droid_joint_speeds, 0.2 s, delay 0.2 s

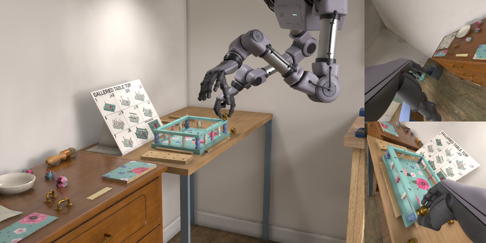R joints -47 22 116 -1 -33 26, 222 -365 109, 0 -1 -100, 100 -8 0, 28, tips 16 25 124, 22 68 126, 5 68 125, -11 40 66, -27 38 59. L joints 0 8 130 155 87 -164, 465 288 315, 12 34 -93, -88 -40 -26, 96, tips 15 12 123, 26 -105 124, 5 -106 125, -16 -106 122, -40 -102 103. Torso joints 667. Base. Camera 910 1766 604, -21 -95 -23, -98 22 -1

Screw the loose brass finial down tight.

[0.17, 0.86, -0.04, 2.32, -0.28, -2.59, 0.71, 0.000, 0.000, 0.000, 0.000, 0.000, 0.000, 0.000, 0.000, 0.000, 0.000, 0.000, 0.000, 0.000, 0.000, 0.000, 0.00, 0.01, 0.00, 0.01, 0.01, 0.00, 0.00, 0.000, 0.000, 0.000, 0.000, 0.000, 0.000, 0.000, 0.000, 0.000, 0.000, 0.000, 0.000, 0.000, 0.000, 0.000, 0.000, 0.000, 0.000, 0.00]
